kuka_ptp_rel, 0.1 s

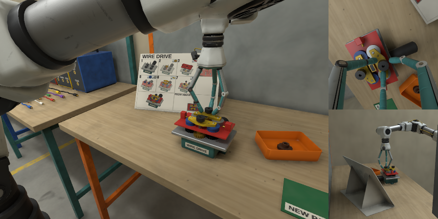R joints -35 114 38 93 -73 84 -107, 518 -414 947, 0 0 -100, 56 -83 0, 34, tips 0 -23 199, 20 12 200, -21 12 199. Torso joints 268. Base. Camera -4 -593 1205, 74 52 -42, 55 -83 -5

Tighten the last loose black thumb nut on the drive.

PTP_REL {A1 -0.59, A2 -0.30, A3 1.09, A4 -0.10, A5 -0.26, A6 0.53, A7 -11.96}
GRIP(26.9)
SET_thumb({thumb_x 0.0, thumb_y 3.0, thumb_z 0.0})
SET_index({index_x -1.0, index_y -1.0, index_z 0.0})
SET_middle({middle_x 2.0, middle_y -1.0, middle_z 0.0})
